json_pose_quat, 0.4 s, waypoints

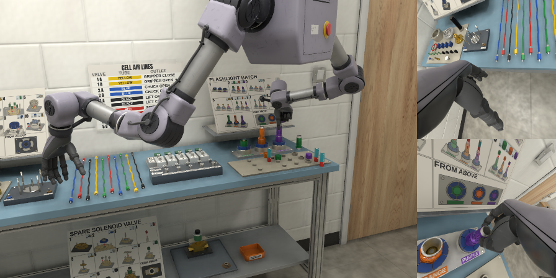R 290 -547 985, 1 1 -100, 19 -98 -1, 10, tips 14 29 124, 22 64 126, 5 43 67, -11 40 59, -27 38 54. L 491 451 1021, -37 -5 -93, -93 -7 37, 96, tips 15 12 123, 26 -105 124, 5 -106 125, -16 -106 122, -40 -102 103. Base. Camera -441 945 1402, 60 -75 -28, -79 -62 -3
{"right": {"position": [0.290, -0.547, 0.985], "rotation": [0.006, -0.996, -0.094, -0.005], "gripper": 0.010, "thumb": [0.014, 0.029, 0.124], "index": [0.022, 0.064, 0.126], "middle": [0.005, 0.043, 0.067], "ring": [-0.011, 0.040, 0.059], "little": [-0.027, 0.038, 0.054]}, "left": {"position": [0.491, 0.451, 1.021], "rotation": [0.144, 0.723, -0.665, -0.121], "gripper": 0.096, "thumb": [0.015, 0.012, 0.123], "index": [0.026, -0.105, 0.124], "middle": [0.005, -0.106, 0.125], "ring": [-0.016, -0.106, 0.122], "little": [-0.040, -0.102, 0.103]}, "base": [0.000, 0.000, 0.000]}

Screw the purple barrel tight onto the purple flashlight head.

{"right": {"position": [0.291, -0.542, 0.985], "rotation": [0.003, -0.972, 0.236, -0.001], "gripper": 0.000, "thumb": [0.017, 0.040, 0.121], "index": [0.021, 0.054, 0.122], "middle": [0.005, 0.043, 0.065], "ring": [-0.012, 0.042, 0.057], "little": [-0.027, 0.039, 0.052]}, "left": {"position": [0.492, 0.451, 1.021]}}
